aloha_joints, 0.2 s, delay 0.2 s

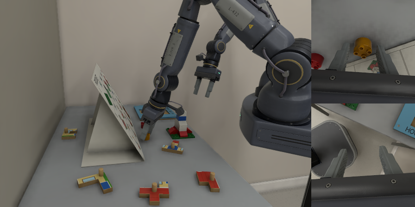R joints 11 29 24 129 -42 21 -22, 366 -94 144, 13 32 -94, 93 -37 0, 56. L joints -16 56 -26 110 -13 0 17, 497 200 23, 31 1 -95, -5 100 0, 47. Torso joints 575. Base. Camera 145 879 367, 41 -87 -28, -90 -43 4
[-0.287, 0.971, -0.455, 1.911, -0.226, -0.005, 0.297, 0.42, 0.201, 0.510, 0.418, 2.259, -0.726, 0.368, -0.380, 0.51, 0.575, 0.000, 0.000, 0.000]

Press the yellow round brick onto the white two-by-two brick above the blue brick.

[-0.297, 0.974, -0.461, 1.912, -0.223, -0.004, 0.300, 0.06, 0.201, 0.510, 0.418, 2.259, -0.726, 0.369, -0.380, 0.51, 0.575, 0.000, 0.000, 0.000]
